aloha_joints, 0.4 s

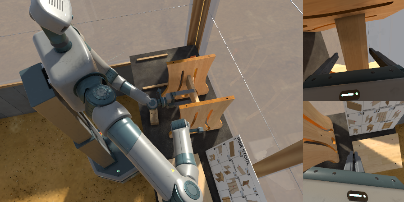R joints 69 82 -110 133 40 -66 106, 387 -464 995, 23 -15 -96, -63 -78 -3, 6. L joints 16 -5 -66 68 91 44 15, 596 -207 953, 94 -34 0, -1 -1 100, 128. Torso joints 936. Base. Camera 79 -661 2099, 22 43 -88, 85 -52 -5
[0.272, -0.094, -1.146, 1.185, 1.582, 0.773, 0.260, 1.00, 1.208, 1.434, -1.920, 2.322, 0.693, -1.146, 1.847, 0.05, 0.936, 0.000, 0.000, 0.000]

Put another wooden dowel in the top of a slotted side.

[0.123, 0.023, -1.173, 1.431, 1.607, 0.815, 0.147, 1.00, 1.228, 1.339, -1.836, 2.347, 0.482, -1.273, 2.054, 0.00, 0.936, 0.000, 0.000, 0.000]
